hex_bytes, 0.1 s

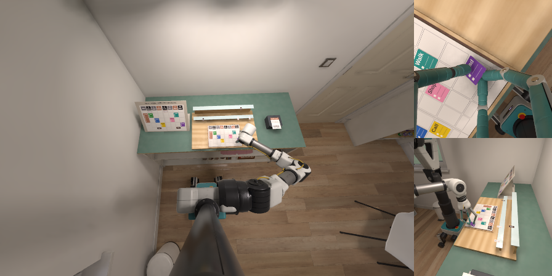R 281 1144 436, 0 99 11, 4 11 -99, 13, tips 0 -27 199, 5 2 198, -5 2 198. Base. Camera 1193, 0 93 38, 100 1 0

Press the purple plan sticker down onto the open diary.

7FA80A81278F8027FEF1F800800800800800800800800800800800800
